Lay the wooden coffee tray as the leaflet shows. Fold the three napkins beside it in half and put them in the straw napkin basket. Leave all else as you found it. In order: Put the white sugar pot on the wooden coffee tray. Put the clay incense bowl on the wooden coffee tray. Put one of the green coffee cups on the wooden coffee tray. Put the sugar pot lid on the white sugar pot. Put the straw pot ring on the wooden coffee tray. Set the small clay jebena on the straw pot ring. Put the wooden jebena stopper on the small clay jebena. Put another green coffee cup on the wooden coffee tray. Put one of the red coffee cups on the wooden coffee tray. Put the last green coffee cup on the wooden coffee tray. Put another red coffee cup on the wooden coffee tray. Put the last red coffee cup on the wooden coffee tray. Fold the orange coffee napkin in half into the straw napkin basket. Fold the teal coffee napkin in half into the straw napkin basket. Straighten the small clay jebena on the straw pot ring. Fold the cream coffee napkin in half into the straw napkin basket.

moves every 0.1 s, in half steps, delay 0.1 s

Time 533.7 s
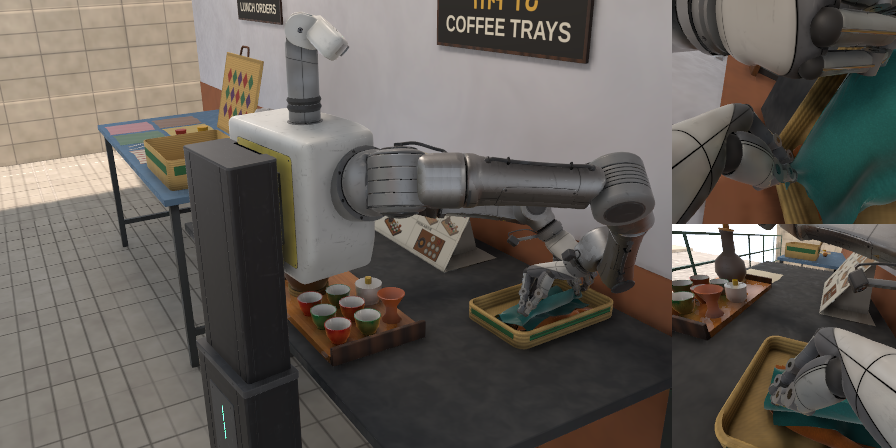C521 R605691599458588478454500589000t518545635i526552635m506551636r489551632e619593526 L645691625536591519454500589000t517456636i525446636m507448636r489449631e534634651

R508508491t502520492 L500506500t503478492
R509508490t502520492 L502504499t503478492
R506506492t502520492 L502504499t503478491
R504504494t502520492 L500502500t503478491
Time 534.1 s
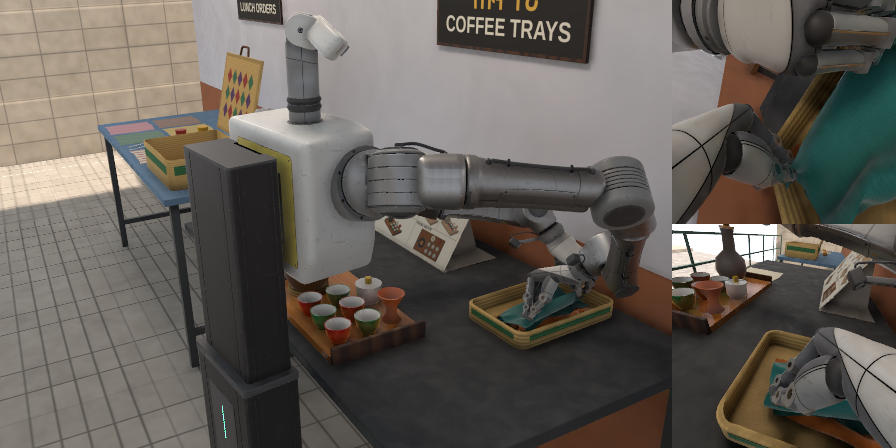C521 R607693597458588478454500589000t518545635i526552635m506551636r489551632e619595525 L646693625536591519454500589000t517456636i525446636m507448636r489449631e535634649

R503502495t502520492 L498500501t503478492
Rt502520492 Lt503478492
R497500499t502520492 L496498501t503478492
R497500499502498499500t502520492 Lt503478492
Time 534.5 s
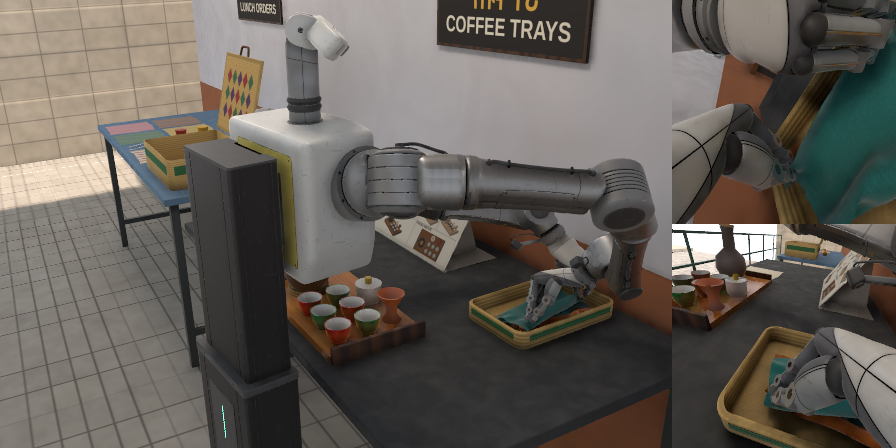C521 R609694596458588479454500589000t518545635i526552635m506551636r489551632e619595525 L646694624536591519454500589000t517456636i525446636m507448636r489449631e536633648

Rt502520492 Lt503478492
Rt502520492 Lt503478492
Rt502520492 Lt503478492
R494496502t502520492 Lt503478492
R493496504t502520492e498494513 L494496500t503478492
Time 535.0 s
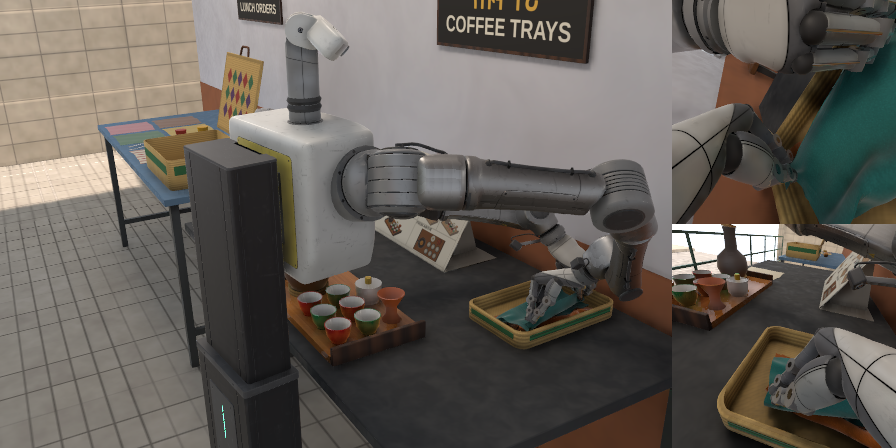C521 R609694596458588479454499589000t518545635i526552635m506551636r489551632e619596525 L646694624536591519454500589000t517456636i525446636m507448636r489449631e536633648

R490496508497502499500t502520492e500494519 L491494503t503478492
R487494513t502520492e499500517 L489494504500502500500t503478492
R484494516t502520492 L489494504t503478491
R485492518t502520492 L489490504t503478491
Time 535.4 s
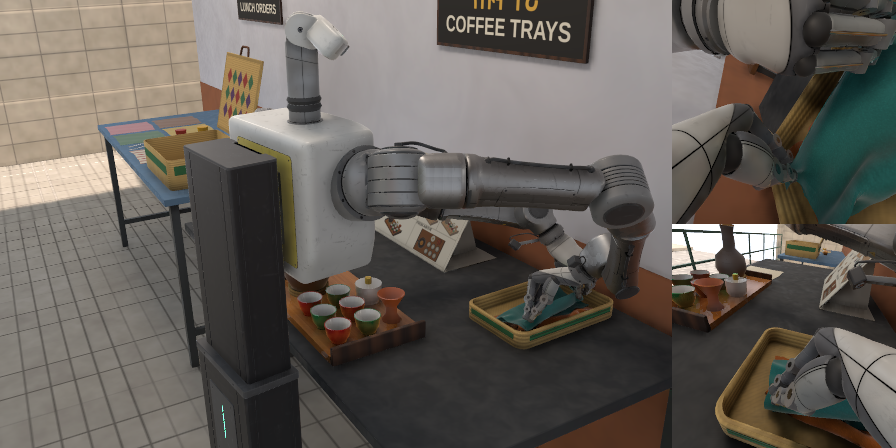C521 R607694598458588478454500589000t518545635i526552635m506551636r489551632e619594527 L645694625536591519454500589000t517456636i525446636m507448636r489449631e535634649

R484490516t502520492 L489492504t503478492
R484488516t502520492 L489490504t503478492
R484488516t502520492 L491490505t503478492
R485490513t502520492 L491490505t503478492
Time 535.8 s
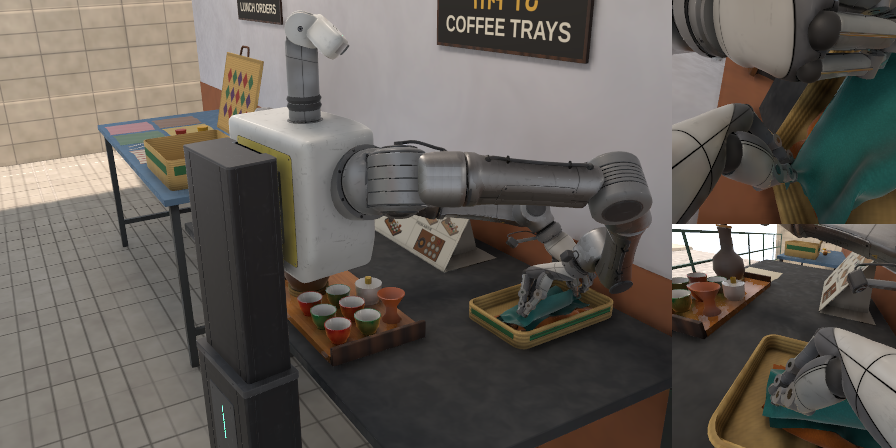C521 R605692601459588478454501589000t518545635i526552635m506551636r489551632e619593529 L644692626536591519455500589000t517456636i525446636m507448636r489449631e533634651

R489492510t502520492 L492492503t503478492
R490494508t502520492 L494494500t503478492
R494494506t502520492 L496494499t503478492
Rt502520492 L496494499499500498500t503478492
